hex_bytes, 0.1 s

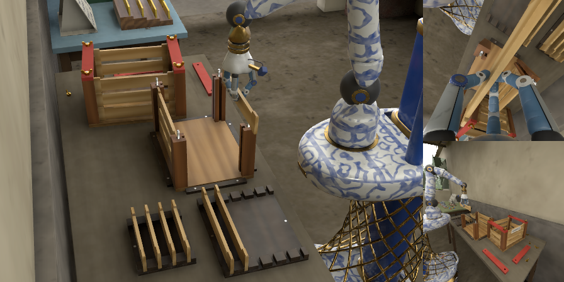R 75 861 1389, 0 100 -1, -96 -1 -27, 5, tips 0 -15 146, 7 5 144, -7 5 144. Base. Camera 1953, 0 59 80, 100 0 0

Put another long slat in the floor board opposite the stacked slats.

6A57BC865800800800FFF800800800800800800800800800800800800
